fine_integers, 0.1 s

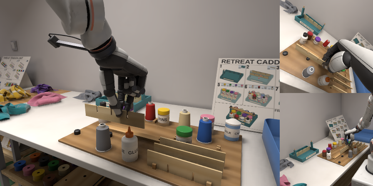R 424 -322 128, 7 -1 -100, 99 -11 7, 0, tips 22 56 176, 33 76 178, 9 75 178, -14 60 79, -31 60 72. Base. Camera -17 -573 298, 89 38 -23, 39 -92 -1
42351,-32177,12782,23002,20672,682,0,2160,5607,17587,3325,7583,17770,938,7528,17753,-1413,6030,7936,-3101,5961,7214,0,0,0

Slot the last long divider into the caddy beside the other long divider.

44204,-31319,16744,23016,20688,675,33,2398,7801,16721,3111,6430,17268,806,6361,17180,-1435,6069,7900,-3041,5956,7209,-10,-19,0
